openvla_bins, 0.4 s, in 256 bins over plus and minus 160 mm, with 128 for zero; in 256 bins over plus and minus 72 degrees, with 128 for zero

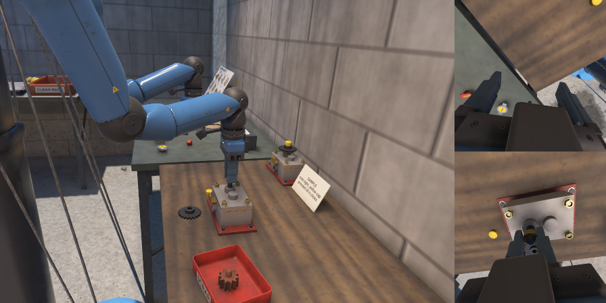R 10 73 916, -4 93 37, 22 37 -90, 23. L -128 -88 1178, -4 93 36, -53 28 -80, 94. Base. Camera 517, 4 -93 -36

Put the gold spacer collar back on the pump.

128 135 131 128 128 128 0 128 128 128 128 128 128 255 128 128 128
